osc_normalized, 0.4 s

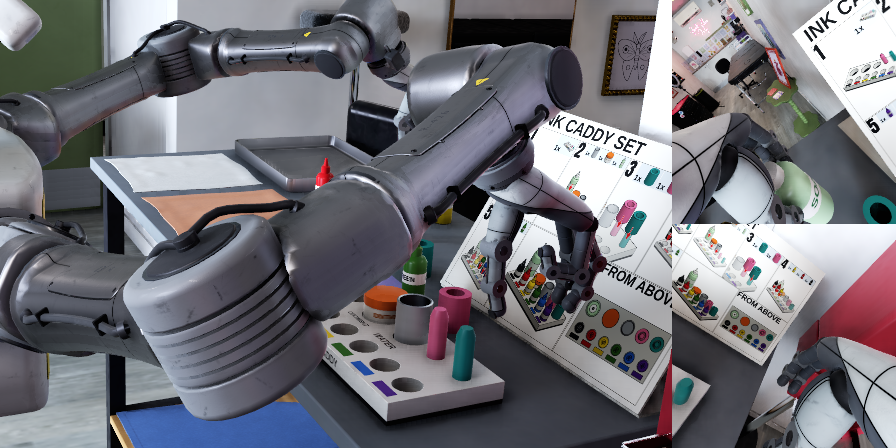R 528 -429 173, 0 0 -100, 100 -9 0, 62, tips 12 12 134, 26 90 135, 7 89 135, -11 43 71. L 740 121 169, 2 0 -100, -100 1 -2, 42, tips 14 -21 134, 26 -79 135, 7 -79 135, -11 -47 60. Base. Camera -56 -1136 525, 44 85 -31, 90 -44 6

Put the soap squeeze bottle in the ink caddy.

[0.000, 0.000, 0.000, 0.000, 0.000, 0.000, -0.19, 0.000, 0.000, 0.000, 0.000, 0.000, 0.000, 0.000, 0.000, 0.000, 0.000, 0.000, 0.000, -0.428, -0.139, -0.001, 0.000, -0.003, -0.161, 0.47, 0.000, 0.000, 0.000, 0.000, 0.000, 0.000, 0.000, 0.000, 0.000, 0.000, 0.000, 0.000, 0.000, 0.000, 0.000]
